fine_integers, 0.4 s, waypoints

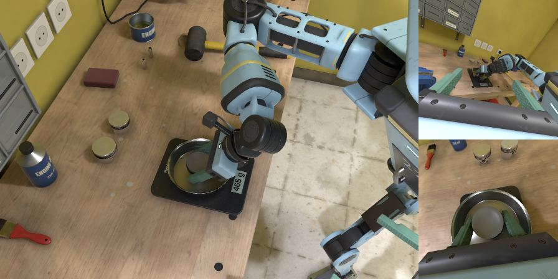R 484 -338 932, 50 -43 -75, -65 -76 -1, 61. L 392 36 1133, 27 -96 -7, -94 -28 21, 110. Camera 704 127 1741, -28 -52 -81, -88 48 -1
48392,-33795,93244,25603,-9565,9714,6134,39159,3572,113347,15370,-9267,12198,11000

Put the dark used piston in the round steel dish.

48303,-33748,93435,25598,-9564,9715,7175,39160,3570,113352,15368,-9268,12199,11000
